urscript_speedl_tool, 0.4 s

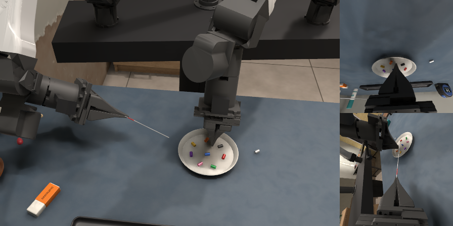R -91 457 463, 85 49 18, -32 76 -56, 0. L 90 508 442, -8 89 -45, 99 2 -14, 0. Camera 525, 0 70 72, 100 -1 0

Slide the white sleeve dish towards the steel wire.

speedl(in_tool([0.000, 0.000, 0.000, 0.00, 0.00, 0.00]), a=5) # right
rq_move(255) # right
speedl(in_tool([0.083, 0.005, -0.042, -0.02, -0.01, 0.01]), a=5) # left
rq_move(253) # left
